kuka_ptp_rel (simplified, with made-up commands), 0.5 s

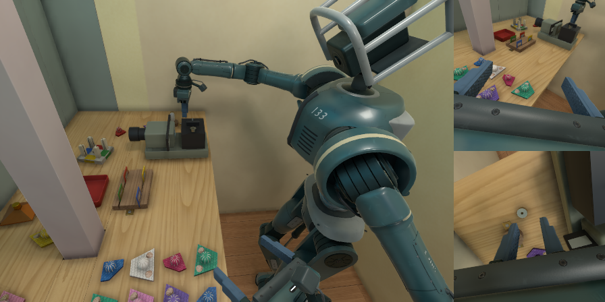R joints 82 42 -76 66 80 -96 15, 577 -327 1032, 1 -1 -100, -13 99 -1, 34. L joints -44 29 69 130 125 -75 119, 267 372 1124, 71 -65 -26, -69 -72 -9, 110. Torso joints 466. Base. Camera 301 613 1547, 6 -80 -60, -99 -13 7

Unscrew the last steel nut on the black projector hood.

R: PTP_REL {A1 3.16, A2 -0.39, A3 1.80, A4 10.36, A5 2.11, A6 -5.80, A7 57.65}
L: PTP_REL {A1 -0.01, A2 0.19, A3 0.24, A4 0.10, A5 0.12, A6 0.04, A7 0.31}
SET_torso({t1 -1.7})
